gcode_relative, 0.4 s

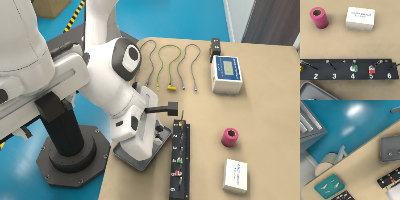R 599 -202 345, 0 0 -100, 0 100 0, 80. L 696 13 151, 51 36 -78, 59 -81 1, 27. Camera 938 -288 725, -45 49 -75, 74 67 0

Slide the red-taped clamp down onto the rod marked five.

T1 G91 G1 X0.0 Y0.3 Z0.0
T2 G91 G1 X-5.8 Y4.9 Z3.9
